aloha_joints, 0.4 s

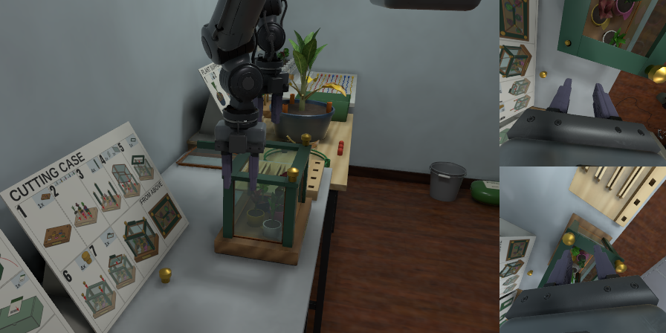R joints 84 15 -114 114 -68 -16 63, 320 -47 252, 0 0 -100, -83 -56 0, 42. L joints 83 47 -123 114 -56 -19 -118, 348 245 202, -1 0 -100, -100 1 1, 42. Torso joints 657. Base. Camera 244 1056 571, 10 -92 -38, -99 -12 3
[1.440, 0.816, -2.147, 1.988, -0.981, -0.331, -2.058, 0.44, 1.464, 0.262, -1.997, 1.986, -1.188, -0.276, 1.094, 0.44, 0.657, 0.000, 0.000, 0.000]

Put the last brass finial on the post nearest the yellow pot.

[1.317, 0.783, -2.079, 1.729, -0.917, -0.273, -1.722, 0.44, 1.531, 0.205, -2.088, 2.044, -1.109, -0.267, 0.358, 0.44, 0.658, 0.000, 0.000, 0.000]
